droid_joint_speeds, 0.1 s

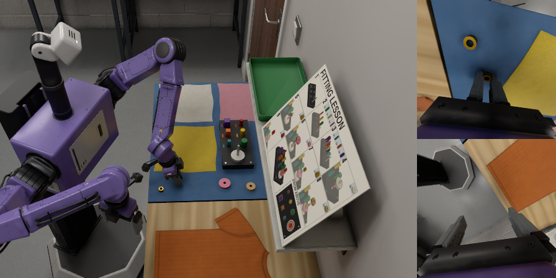R joints 152 58 52 120 88 111 -74, 390 -230 251, -1 0 -100, 100 0 -1, 94. L joints 133 19 37 131 -78 -56 138, 397 128 17, 25 11 -96, -42 91 0, 17. Torso joints 655. Base. Camera 851 -734 1367, -24 61 -75, 93 38 2

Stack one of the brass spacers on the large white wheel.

[0.00, 0.00, 0.00, 0.00, 0.00, 0.00, 0.00, 0.00, 0.17, 0.12, 0.02, 0.02, 0.23, -0.07, -0.22, 1.00, 0.000, 0.000, 0.000, 0.00]
